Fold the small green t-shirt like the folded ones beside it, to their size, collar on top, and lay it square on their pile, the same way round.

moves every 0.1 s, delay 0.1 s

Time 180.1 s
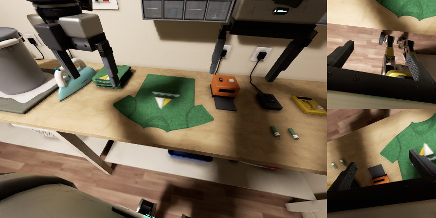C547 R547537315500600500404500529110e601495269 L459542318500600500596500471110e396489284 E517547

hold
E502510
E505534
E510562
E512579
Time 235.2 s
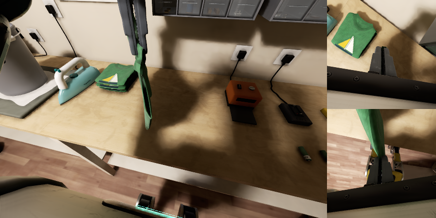C549 R492522305500600500598500521004e559481282 L472522398492587548599500516004e436501318 E512549

hold
hold
hold
hold
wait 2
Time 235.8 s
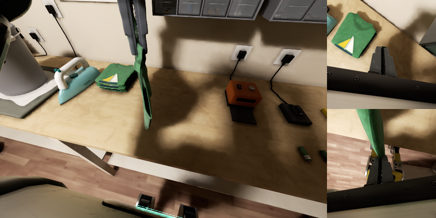C549 R492522305500600500598500521004e559481282 L472522398492587548599500516004e436501318 E512549

hold
R501500500
R503500500500499500500 L500500500500499500500
R507500500500498499500 L500500500500498499500
R510500502501497498500 L500500500500497498500
R512500503501496498500 L500500500500496498500
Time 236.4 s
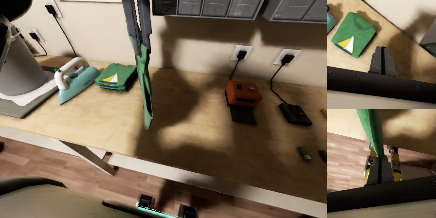C549 R494522306501600500597499523004e560481282 L472522398492587548598499518004e436501318 E512549

R515500504500495498500 L500500501500496498500
R517499506500495497500 L501499501500495498500
R520499507501494497500 L501499501500494497500
R522500508501493496500 L501499501501493497500
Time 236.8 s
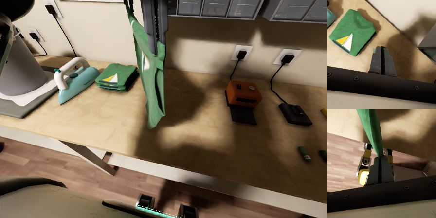C549 R501522308505600501595495530004e564481282 L472522398492588547597495525003e437501318 E512549

R524500510502492496500 L501500501501492496500
R526500511502492496500 L501500501501492496500
R528499513502491495500e514495492 L501500501501491495500
R528499515502491495500e513493490 L502499501502491495500
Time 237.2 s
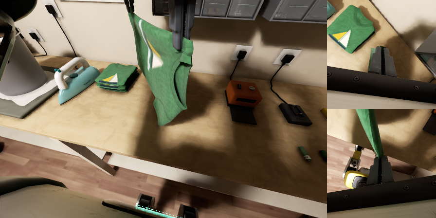C549 R514522313511599505590488542004e572481280 L472522399492588547592488538003e438501318 E512549

R528499516503491495500 L501499501502491496500
R528500517503490495500 L501500501502491496500
R527500518502490496500e512498493 L501500502502490495500
R526499519503491496500e511496491 L501500502502490495500
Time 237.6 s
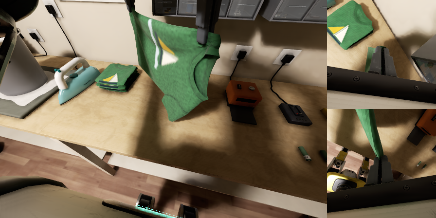C549 R525522319516598510583481553004e577481279 L473522399491587549586482548003e439501318 E512549

R526498520504491495500e511500495 L501499501502491496500
R526499520503490495500e512504499 L501500501502491496500
R525500521503490496500e511505500 L501500501502491496500
R524500523504491496500e511505499 L501500501503491496500
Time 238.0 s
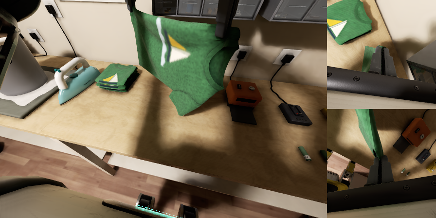C549 R536522328520596517573473563004e581481277 L473522400490586550576475560003e439502318 E512549

R523500523504491496500 L502499501503491496500
R522499524504490497500 L501499501503491496500
R521500525504490497500 L501500501503491496500
R520499525504491496500 L501500501503490496500
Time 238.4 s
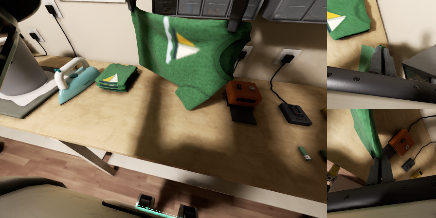C549 R546522338522594526562466571004e586484277 L474522400488584552566468568003e440502318 E512549

R519499526504491496500 L501500501503490497500
R519499527505491497500 L501500501503491497500
R518500527505490497500 L501500502504491497500
R517500527505490497500 L501500501504491497500
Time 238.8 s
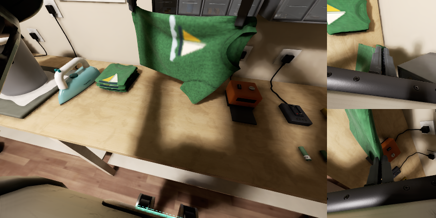C549 R555521350523591535549459576004e589487278 L474522401485583554554461575003e440502318 E512549

R516499529505491498500 L501500501504491497500
R515499529505491498500 L501499501504491497500
R513500528504491498500 L501499501504491497500
R511500527504491498500 L501500501503492498500
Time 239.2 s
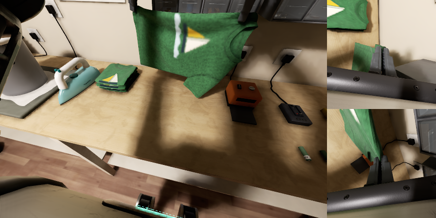C549 R562521362520588544537452580004e590491280 L475522401481580557541454579003e441502318 E512549

R509500525505492498500 L500500501503492498500
R508499523504493498500 L500500501503493498500
R507499520503494499500 L501499501503494499500
R506499518503494499500 L501500501503495499500
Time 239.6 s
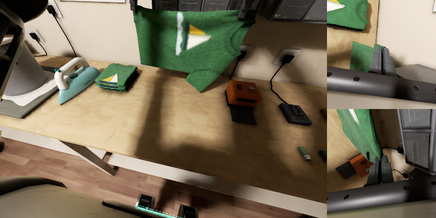C549 R566521373517585550526447581004e588494283 L475521402477578558531449581003e442502319 E512549

R505500515503495499500 L501500500503495499500
R504500513503496499500 L500500500502496499500
R502500510502497500500 L500500500501497499500
R502500507501498500500 L500500501501498499500
